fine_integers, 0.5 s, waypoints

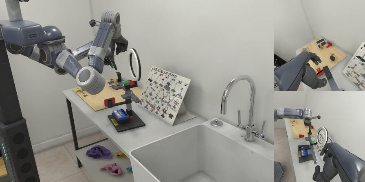R 347 -332 493, -7 16 -98, 91 42 0, 23, tips 16 20 107, 17 74 107, 6 43 74, -10 40 66, -22 39 59. L 617 8 320, 29 -17 -94, -47 -88 2, 55, tips 15 -12 125, 24 -82 126, 6 -82 126, -10 -40 66, -21 -39 59. Base. Camera -544 -1390 828, 65 67 -36, 70 -71 -8
34659,-33195,49253,-16059,-25244,-1407,2307,1629,2034,10653,1664,7356,10737,609,4325,7376,-1005,4018,6610,-2172,3879,5919,61711,753,32001,29147,-7198,4951,5488,1473,-1193,12459,2398,-8202,12550,601,-8161,12567,-1006,-4027,6594,-2133,-3879,5928,0,0,0

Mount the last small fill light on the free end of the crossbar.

34673,-33206,49248,-16063,-25251,-1395,5413,1644,-105,12424,1955,9922,12568,509,6511,11671,-1007,4025,6584,-2148,3887,5875,61695,733,31995,29156,-7175,4917,5527,1458,-1211,12459,2396,-8222,12551,601,-8142,12564,-1010,-4033,6559,-2058,-3890,5881,3,12,2
